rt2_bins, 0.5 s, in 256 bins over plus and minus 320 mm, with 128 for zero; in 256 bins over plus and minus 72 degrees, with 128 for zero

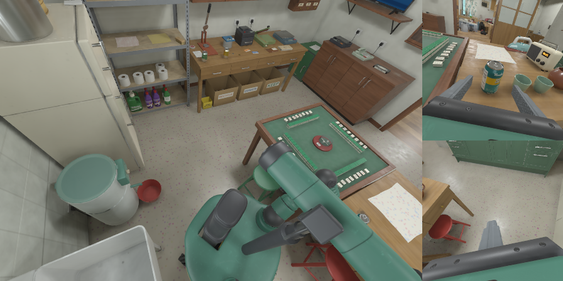R 510 -220 249, 61 5 -79, 8 -100 0, 0. L 501 523 62, 66 67 -35, 72 -70 0, 96. Base. Camera -144 -229 1142, -28 53 -80, 81 57 9

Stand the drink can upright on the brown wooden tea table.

1 128 128 128 128 128 128 254 128 128 128 128 128 128 31 128 128 128
